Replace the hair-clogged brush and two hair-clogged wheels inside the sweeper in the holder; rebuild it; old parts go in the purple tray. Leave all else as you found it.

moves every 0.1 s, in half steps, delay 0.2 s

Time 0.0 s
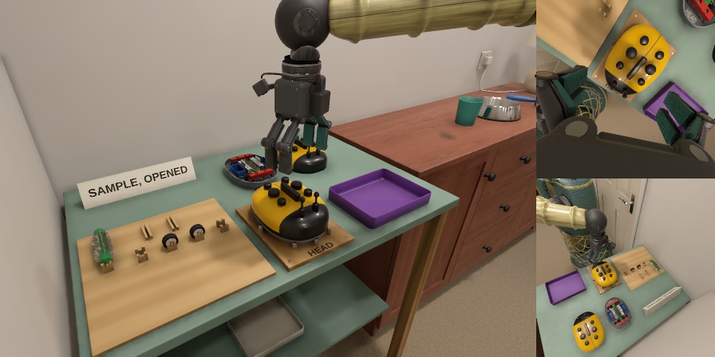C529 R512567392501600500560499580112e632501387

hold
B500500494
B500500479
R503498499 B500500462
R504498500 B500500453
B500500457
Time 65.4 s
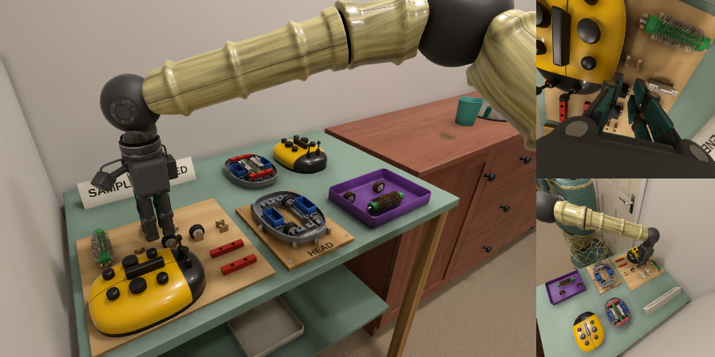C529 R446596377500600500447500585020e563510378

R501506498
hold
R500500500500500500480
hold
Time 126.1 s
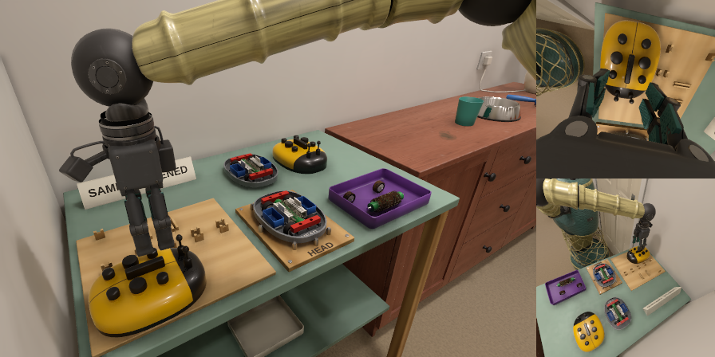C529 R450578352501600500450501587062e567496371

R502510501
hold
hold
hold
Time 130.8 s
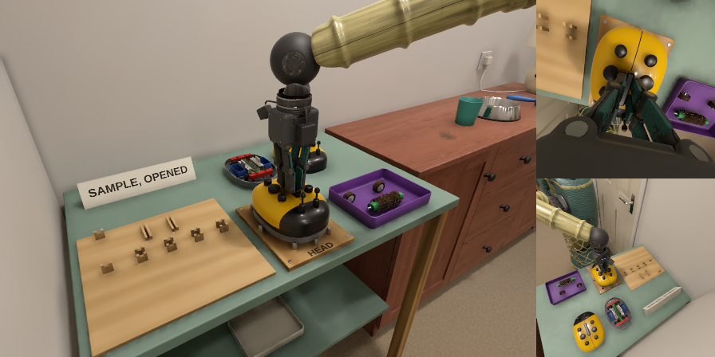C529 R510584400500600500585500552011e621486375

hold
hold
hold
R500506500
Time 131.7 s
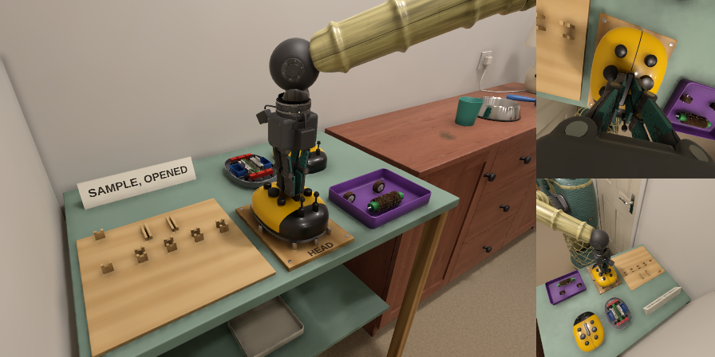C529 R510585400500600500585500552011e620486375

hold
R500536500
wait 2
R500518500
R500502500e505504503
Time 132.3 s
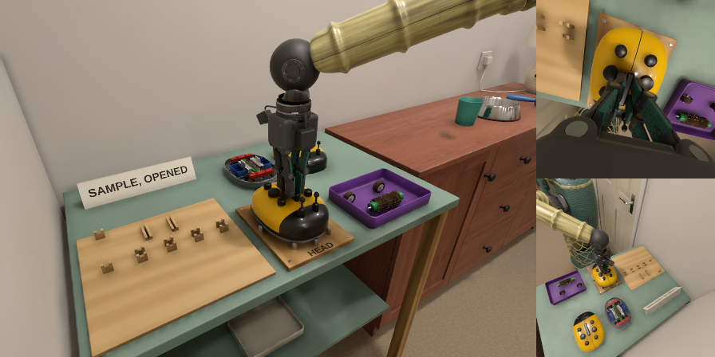C529 R510585400500600500585500552011e620486375

R500500500
R500500500500500500512
hold
hold
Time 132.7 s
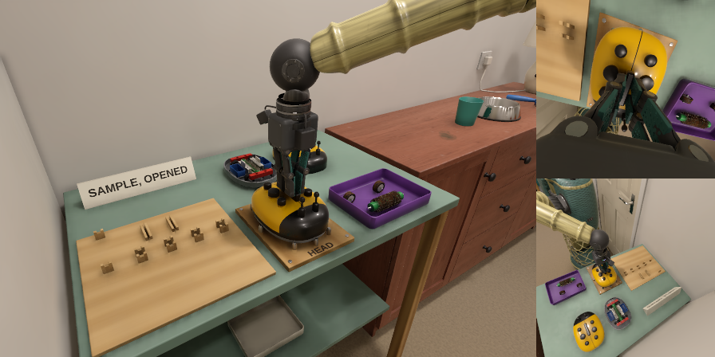C529 R510585400500600500585500552011e621487375

hold
R499496497
R499480497
R501462498
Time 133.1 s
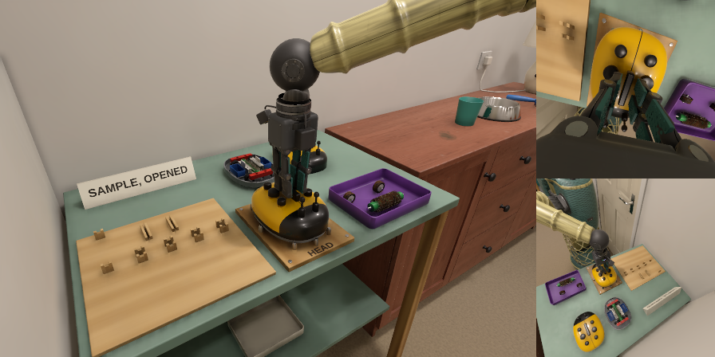C529 R510585400500600500585500553024e621486375

R507456490
R510456480500500500523e523488487
R515452476
R515450474500500500540
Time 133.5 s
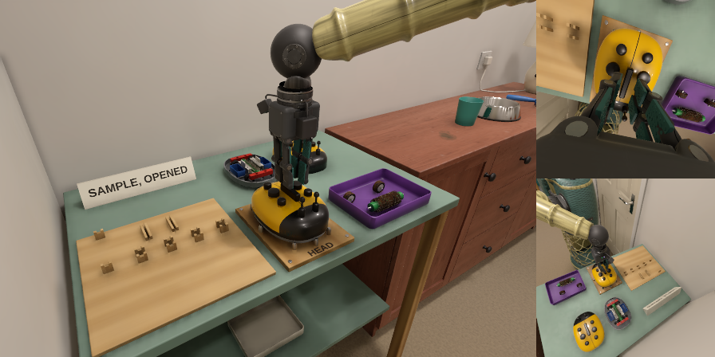C529 R511577398500600500585500552024e624484372

R516448472500500500525
R514450473500500500540e524486483
R511460479498500499539
R509472487
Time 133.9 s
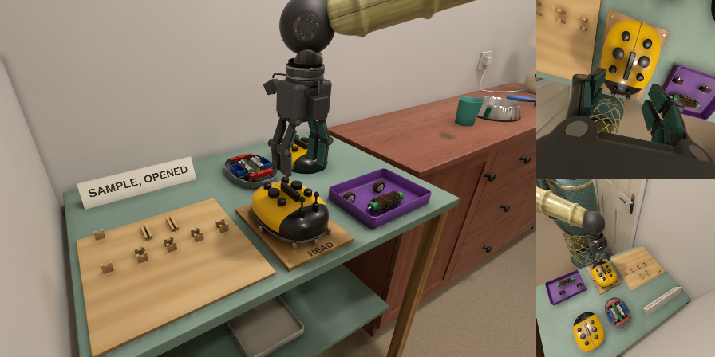C529 R514566393500600501585500552076e630480368

R504486493
R502496496
hold
hold
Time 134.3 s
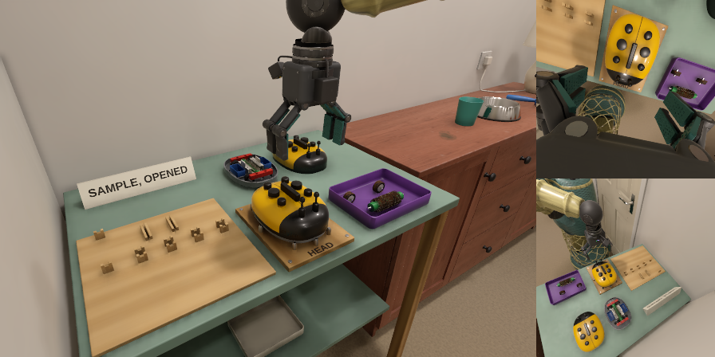C529 R516561390500600500585500552112e632478366

hold
hold
hold
hold
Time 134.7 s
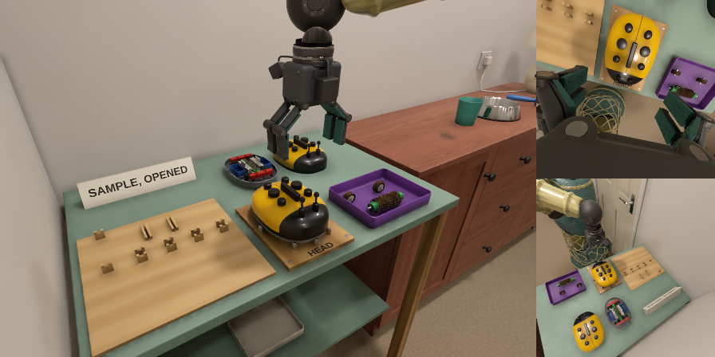C529 R516561390500600500585500552112e632479366

hold
hold
hold
hold
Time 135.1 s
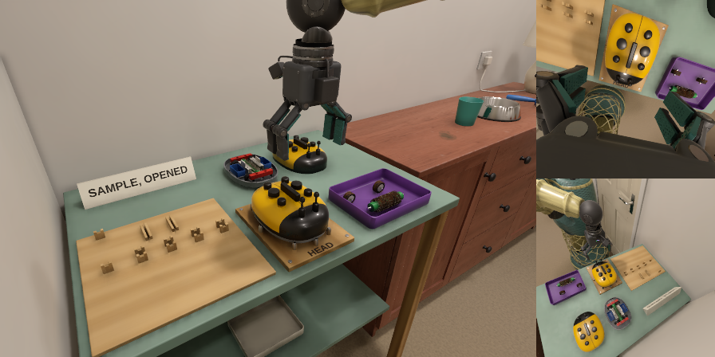C529 R516561390500600500585500552112e632479366

done
